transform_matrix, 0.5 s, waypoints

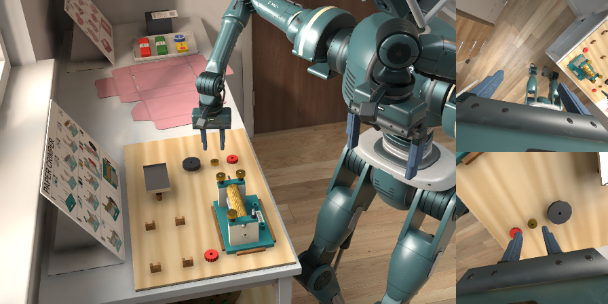R 247 -453 84, 0 0 -100, 72 -69 0, 40. L 404 217 478, 0 0 -100, 0 -100 0, 110. Base. Camera 1103 657 1065, -51 -63 -58, -75 66 -4
right matrix: 0.691 0.723 -0.005 0.247 0.723 -0.691 -0.004 -0.453 -0.006 -0.001 -1.000 0.084; gripper: 0.040
left matrix: 1.000 0.001 0.000 0.404 0.001 -1.000 -0.001 0.217 0.000 0.001 -1.000 0.478; gripper: 0.110
base: 0.000 0.000 0.000

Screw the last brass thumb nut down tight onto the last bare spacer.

right matrix: 0.653 0.758 -0.004 0.245 0.758 -0.653 -0.005 -0.456 -0.006 0.000 -1.000 0.024
left matrix: 1.000 0.001 0.000 0.405 0.001 -1.000 -0.001 0.217 0.000 0.001 -1.000 0.478
